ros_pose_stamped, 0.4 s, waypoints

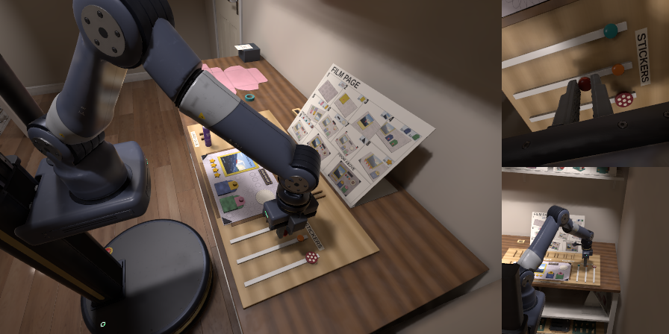R 491 -316 75, 0 0 -100, 100 1 0, 16. Base. Camera 307 -550 594, 25 65 -72, 94 -35 1
pose: {position: {x: 0.4905, y: -0.3160, z: 0.0745}, orientation: {x: 0.705, y: 0.709, z: -0.001, w: 0.001}}
gripper: {position: 0.0164}
base: {forward: 0.0000, left: 0.0000, turn_left: 0.000}

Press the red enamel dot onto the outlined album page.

pose: {position: {x: 0.4957, y: -0.1684, z: 0.0739}, orientation: {x: 0.705, y: 0.709, z: 0.000, w: -0.002}}
gripper: {position: 0.0129}
base: {forward: 0.0002, left: 0.0000, turn_left: 0.000}
